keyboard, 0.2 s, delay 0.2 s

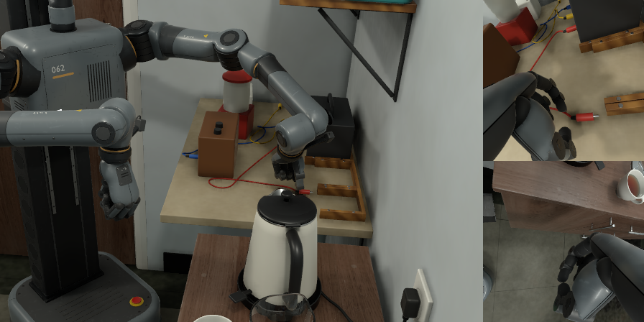R -254 693 1038, -51 82 27, 60 56 -57, 0, tips 17 34 108, 24 51 109, 6 44 75, -13 40 67. L 179 764 1291, 24 97 -5, 31 -12 -94, 12, tips 17 -27 108, 26 -66 109, 6 -44 75, -13 -40 67. Base. Camera 798, 2 48 88, 100 -5 0

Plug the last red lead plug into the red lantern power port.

R> thumb 0 3 1 L> d3 f3 w2 x1
